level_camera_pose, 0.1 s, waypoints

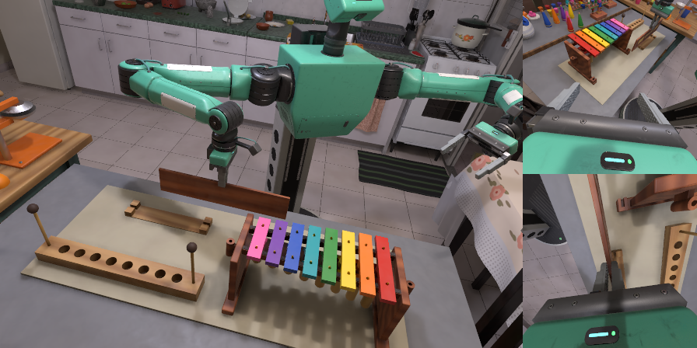R -55 598 747, -1 100 0, -22 0 -98, 7. L 601 453 734, -76 59 -29, -36 0 93, 110. Base. Camera 811, 6 60 80, 100 -10 0
R486650437499600500478500402007 L650613433424559471464500593110 B500500500

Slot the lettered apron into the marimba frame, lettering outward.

R522648431500600500479500402000
